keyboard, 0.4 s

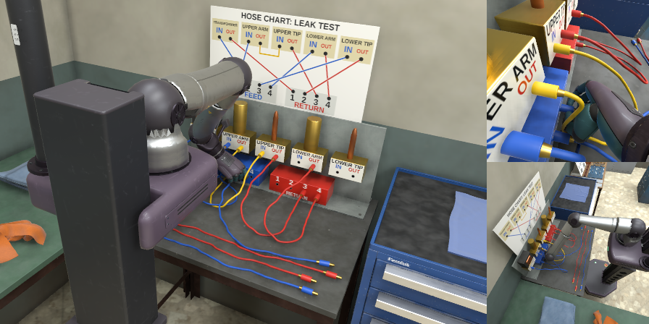R 16 773 1333, 14 87 47, 83 16 -54, 2, tips 13 35 106, 18 59 108, 7 45 63, -10 43 56, -22 42 51. Base. Camera 802, 2 47 88, 100 -5 0

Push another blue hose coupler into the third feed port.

> d3 f1 w2 i1 q3 l1 x2
